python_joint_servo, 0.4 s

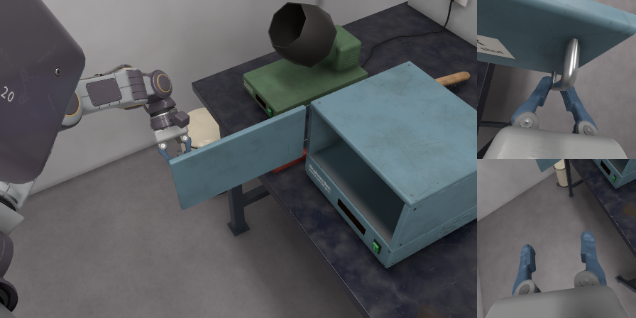R joints 146 50 38 116 17 -43 96, 365 -120 366, 1 72 -69, 99 -10 -8, 72. L joints 107 60 12 50 -7 -82 50, 369 474 173, 3 -66 -75, -100 -4 -1, 14. Torso joints 610. Base. Camera 283 -186 916, 21 63 -75, 93 -37 -6
right.servo_j([2.557, 0.866, 0.657, 2.024, 0.300, -0.749, 1.667])
right.gripper.move(0.072)
left.servo_j([1.865, 1.051, 0.205, 0.875, -0.127, -1.427, 0.869])
left.gripper.move(0.014)
torso.move(0.610)
base.move(0.000, 0.000, 0.000)

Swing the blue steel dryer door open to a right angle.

left.gripper.move(0.032)
